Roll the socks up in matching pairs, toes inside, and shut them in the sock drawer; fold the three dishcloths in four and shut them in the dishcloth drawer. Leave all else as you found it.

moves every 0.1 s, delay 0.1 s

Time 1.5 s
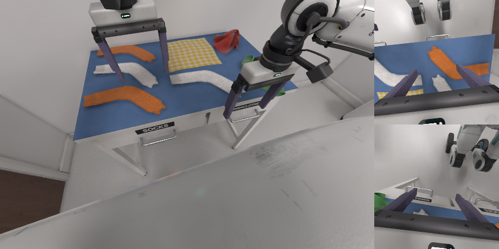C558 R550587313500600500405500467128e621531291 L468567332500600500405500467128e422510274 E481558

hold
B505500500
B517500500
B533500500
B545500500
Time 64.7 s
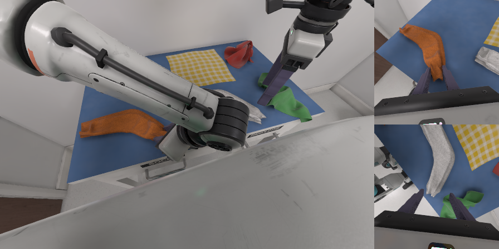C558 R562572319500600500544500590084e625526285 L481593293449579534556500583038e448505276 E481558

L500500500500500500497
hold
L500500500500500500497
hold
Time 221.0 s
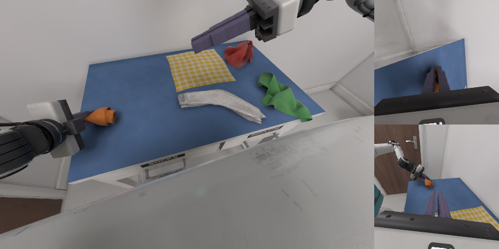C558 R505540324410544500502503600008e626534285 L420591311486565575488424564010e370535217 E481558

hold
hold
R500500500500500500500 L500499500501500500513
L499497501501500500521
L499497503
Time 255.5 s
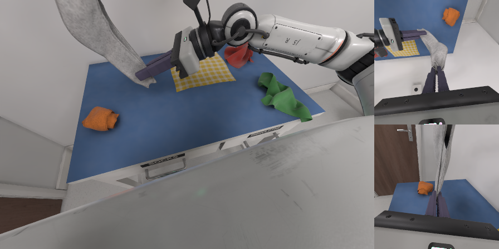C558 R467559323411545501503502600004e600540309 L459502317476574563407500464007e414470235 E481558

R500500500492504501500 L501499502499501500500
R500500500491504501500 L501499502
R500500500490504501500 L500499503
R500500500490505502500 L501499503500501500500
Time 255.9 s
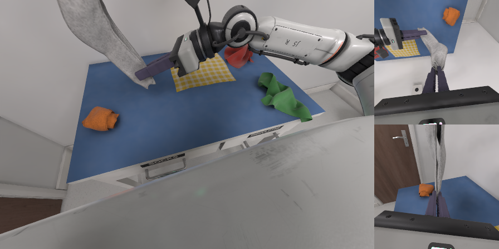C558 R467559323410544501509516598004e600541309 L459501318477575562406500465007e414470236 E481558

R500500500489505502500 L501499503
R500500500489505502500 L501499502
R500500500489506502500e501497499 L501499502499501500500
R500501499488506502500 L501499503
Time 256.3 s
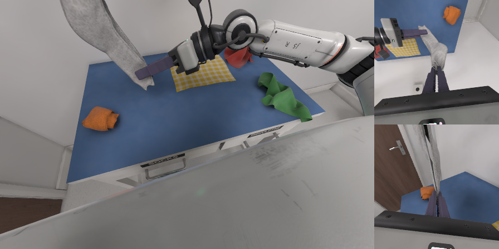C558 R467559323409542501516533593004e601542309 L459501319478575562406500467007e415470236 E481558

R500500500487505502500 L500499503
R500500500486505502500 L501500503500501500500
R500500500486506502500 L501500503
R500500500486506502500 L501499504500501500500
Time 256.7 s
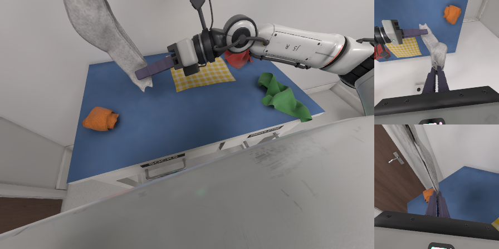C558 R467559323408539501522549584004e602542308 L460501321479575562405499468007e415471237 E481558

R500500500486506502500 L501499504499501500500
R500500501486506502500 L501500503499501500500
R500500500485506502500 L501500503
R500500500484506502500 L502500504500501500500
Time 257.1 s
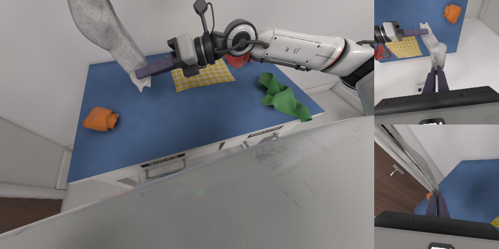C558 R467559323407536501528569567004e603542308 L460500322480576562405499470007e416471239 E481558

R500500500484506502500 L502500504
R500501500484506502500 L501500503499501499500
R500501500484506502500 L501500503499502499500
R500500500484506503500 L501500504
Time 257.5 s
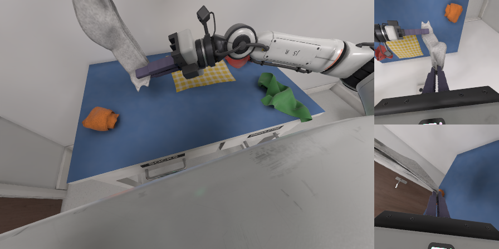C558 R467559323406534501531584545004e603543307 L461500324482577561404500472007e416472240 E481558

R500500500484505503500 L502500504500501500500
R501500500483505502500 L502501504
R500500500483506502500 L501501504499501500500
R500500500483506502500 L501500504499502500500
